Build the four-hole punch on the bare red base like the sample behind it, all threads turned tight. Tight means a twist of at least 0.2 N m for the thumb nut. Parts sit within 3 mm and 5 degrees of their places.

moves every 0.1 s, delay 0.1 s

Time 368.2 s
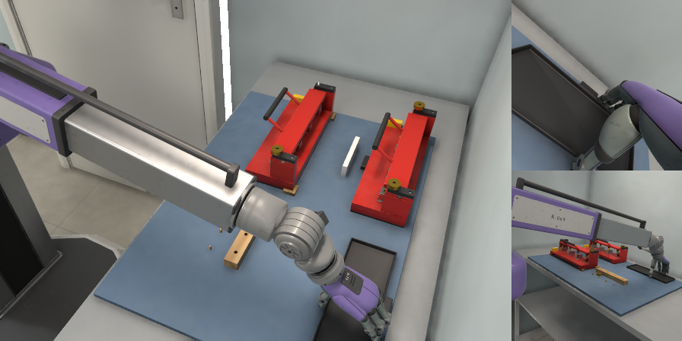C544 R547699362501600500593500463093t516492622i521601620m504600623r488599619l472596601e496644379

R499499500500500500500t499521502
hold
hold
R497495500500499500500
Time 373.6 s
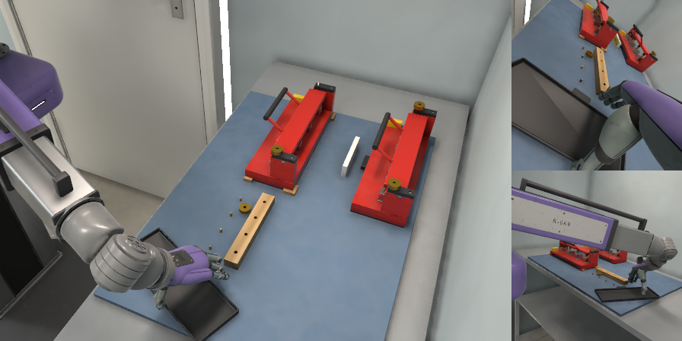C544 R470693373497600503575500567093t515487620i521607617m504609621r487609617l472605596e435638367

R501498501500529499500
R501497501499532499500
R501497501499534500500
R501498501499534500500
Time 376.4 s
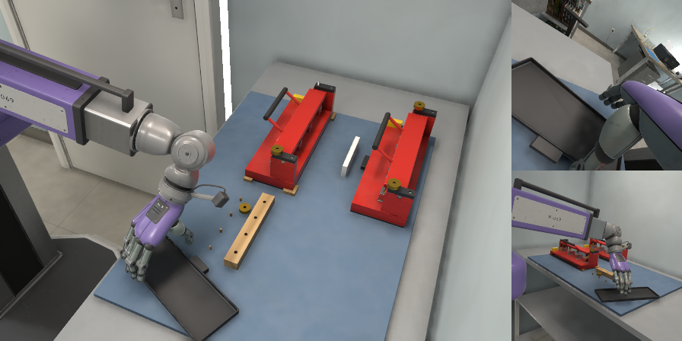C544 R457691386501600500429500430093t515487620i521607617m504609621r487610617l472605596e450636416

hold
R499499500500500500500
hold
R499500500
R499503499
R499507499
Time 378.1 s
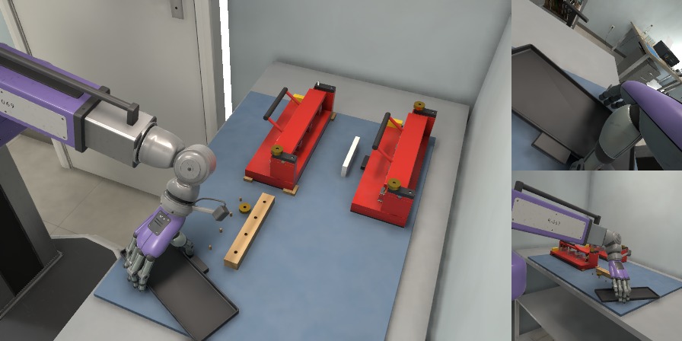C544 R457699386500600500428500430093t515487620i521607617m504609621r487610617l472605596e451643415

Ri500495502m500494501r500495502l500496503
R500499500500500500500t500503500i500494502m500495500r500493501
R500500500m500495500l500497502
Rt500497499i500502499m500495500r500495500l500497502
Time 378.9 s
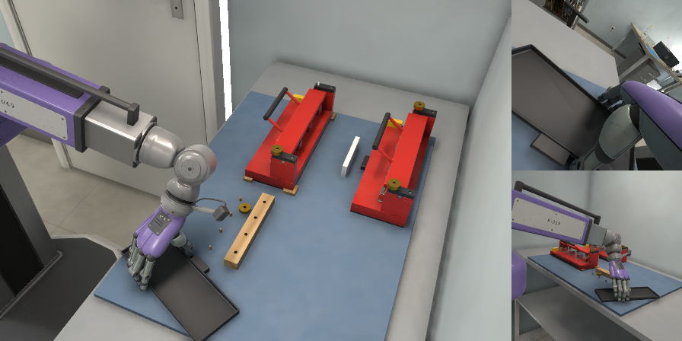C544 R457699386500600500429500430093t515490622i521604619m504601623r487599620l472597601e451643416

Rt500519502m500493501r500496501
Rt500520502i500491502m500491500l500498501
Rt500521502m500490500
hold
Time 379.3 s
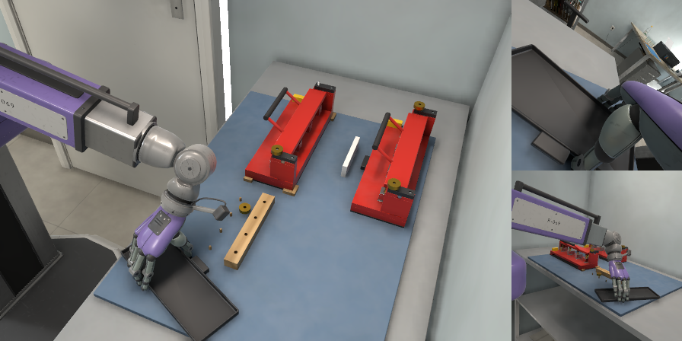C544 R457699386500600500429500430093t516492622i521602620m504600623r487600620l472597601e451643416

hold
R499495501500499500500
R500490504500497500500
R503481513500493500500
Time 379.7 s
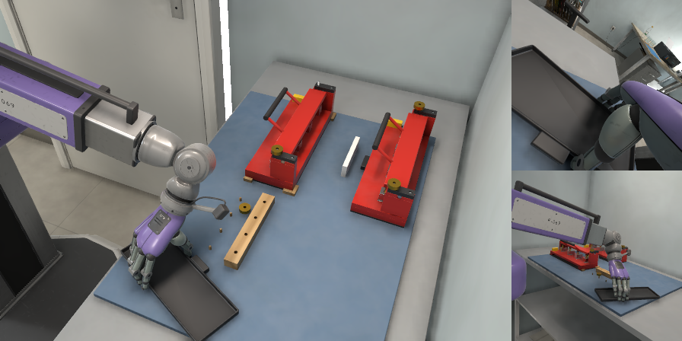C544 R457698386500600500429500429093t516492622i521601620m503600623r487599620l472595602e451642416

R506474522500489500500
R509468530500485500500
R510467535500483500500t498521502m501492501
R511466538500482500500
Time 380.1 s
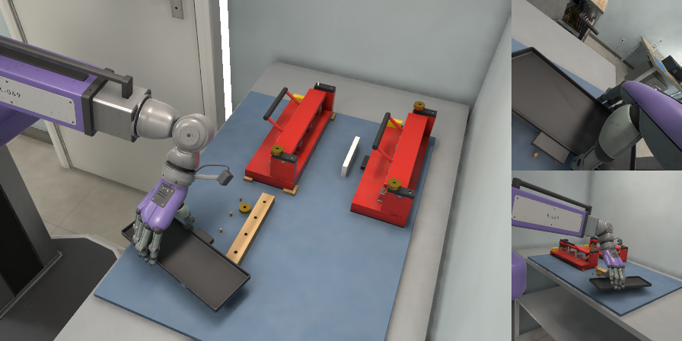C544 R460687396500600500442500418093t516492622i521601620m503600623r487599620l472595602e449634424

R511466538500481499500
R511467537500481499500
R510467537501481500500
R510467537501481500500
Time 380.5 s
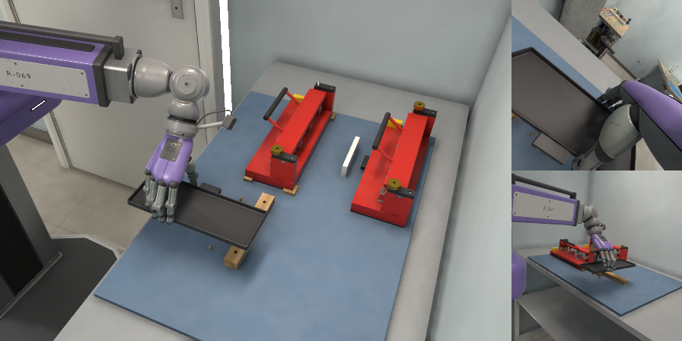C544 R464674412500600500466500406093t515492622i521601620m504600623r487600620l472595602e446623440

R511468537501481500500
R511471538500481499500
R511476538500481499500
R510484538501481500500
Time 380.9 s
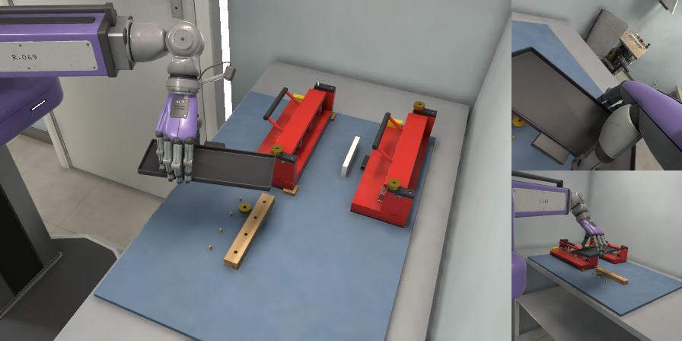C544 R469661428500600500493500400093t515492622i521601620m504600623r487600620l472595602e443613453

R511492537501481500500
R511497537501481499500
R511499537501481499500
R511499537501481500500
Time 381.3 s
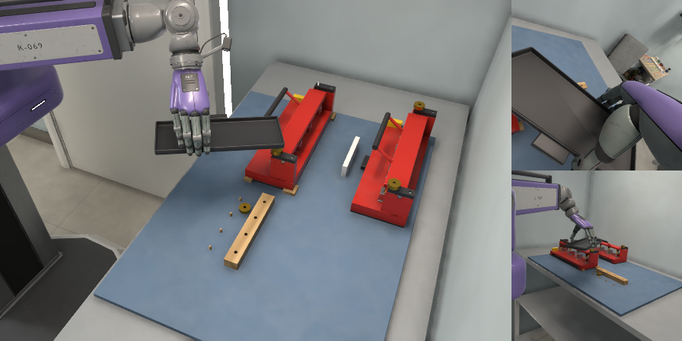C544 R474658444500600500520500402093t515492622i521601620m504600623r487600620l472595602e440609465

R511500538500481500500
R511499538500481499500
R511499538501481499500
R511499537501481500500
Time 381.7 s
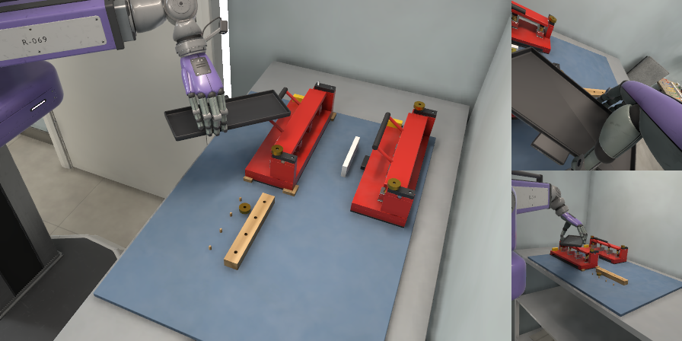C544 R478658460500600499546499411093t515492622i521601620m504600623r487600620l472595602e438609475

R511500537501481500500
R511499538501481500500
R511499538501481499500
R511500537501481499500
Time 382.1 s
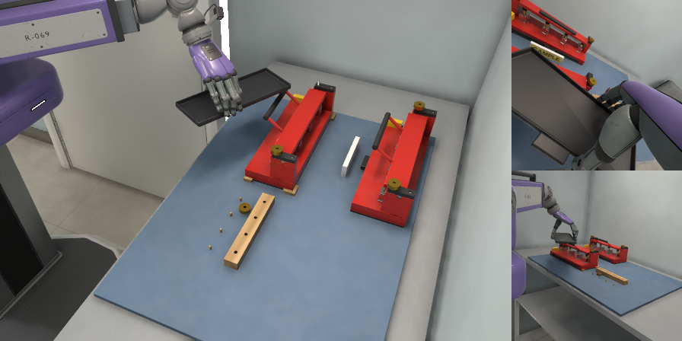C544 R483658476499600499568500427093t515492622i521601620m504600623r487600620l472595602e438609484

R511502535501482500500
R509510529501485500500
R506520520501489500500
R502533511501494500500
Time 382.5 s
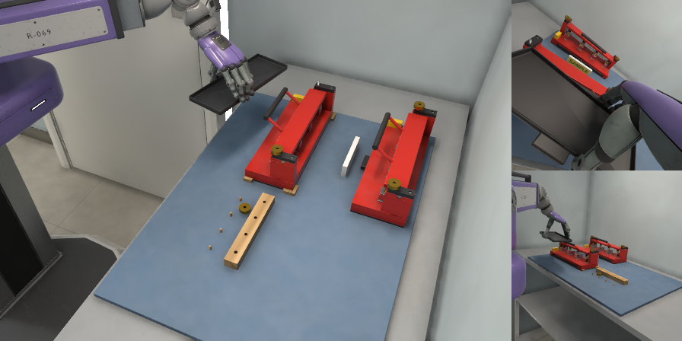C544 R487660488500600499582500443093t515492622i521601620m504600623r487600620l472595602e439610491

R501542503
R500547500
R499546499
R499543499
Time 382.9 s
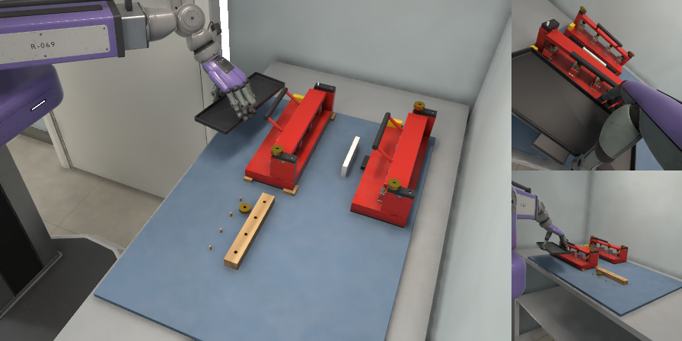C544 R488676491499600500585500448093t515492622i521601620m504600623r487600620l472595602e439623492

R499538498
R499528499
R499516499
R499506499
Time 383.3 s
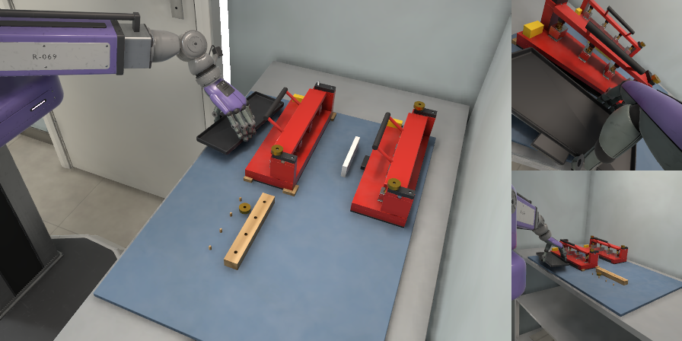C544 R488693491499600500585500447093t515492622i521601620m504600623r487600620l472595602e440636493

R500501499
Rt499520502m500491500r501496501
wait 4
R499499499
hold
hold
R500499499
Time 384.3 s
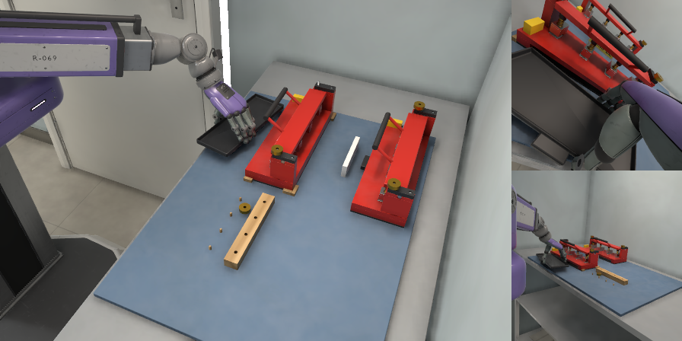C544 R488694491499600500585500447093t515492622i521601620m504600623r488599620l472595602e440638492

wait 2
R500503500500500499500
R501506501499500499500
R502508502498500499500
R503507501498501499500
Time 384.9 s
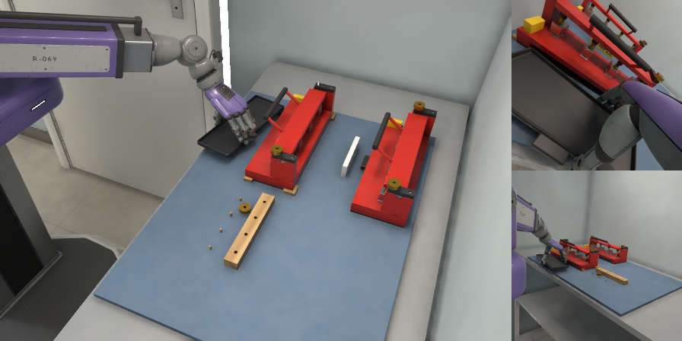C544 R488695491500600499585499447093t515492622i521601620m504600623r488599620l472595602e440639493

R504505499
R504501498
R505499497
R505498497500500499500t500520502m500491501
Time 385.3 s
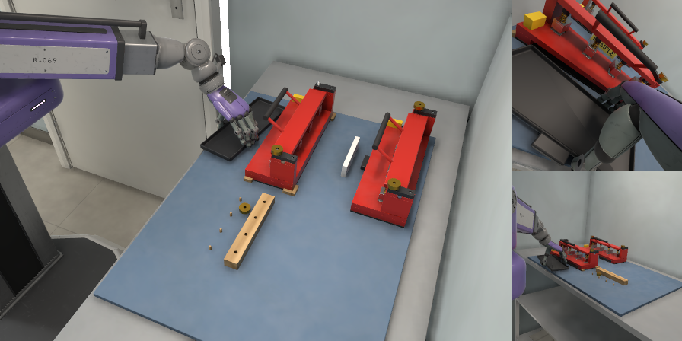C544 R490698491501600497585498447093t515492622i521601620m504600623r488599620l472595602e441642494

R503499498499500498500
R500498499499500498500t503520502i499493502r500496501
R499498500498500498500
R499497499498500497500
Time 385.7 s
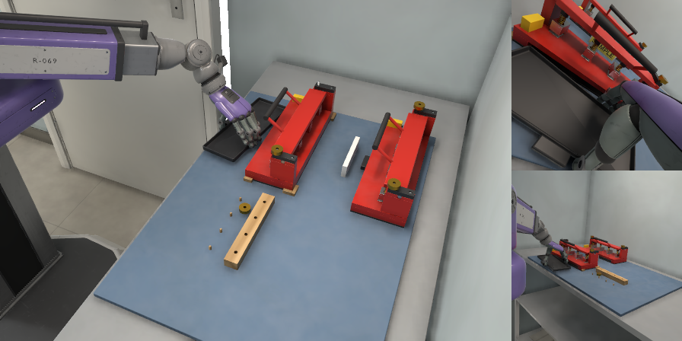C544 R491698491503600497585496447093t514491622i521600620m504599623r488600620l472595602e442642494

R499498499498500497500
R500498499499501497500
R501499499501501498500
R503501499502500499500
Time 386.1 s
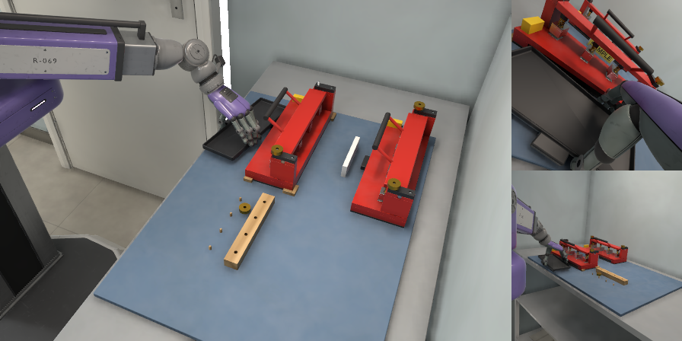C544 R491697491506600494585492447093t516491622i521600620m504599623r488599620l472595602e440643495

R504502498503500500500
R504502498504501500500
hold
hold
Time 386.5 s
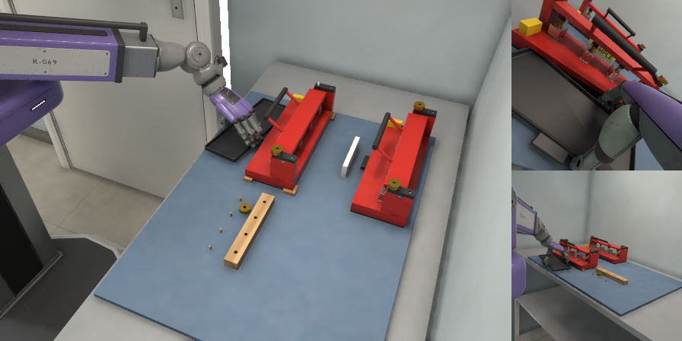C544 R493698490506600499585494447093t517491622i520600620m503599623r488599620l472595602e442643493

Rt499521503m501492501r500498500
hold
hold
R500499500500499500500t499510501i500497501m500496500r500499500
R500499500500498500500t500500499i500499500m500499500r500500501
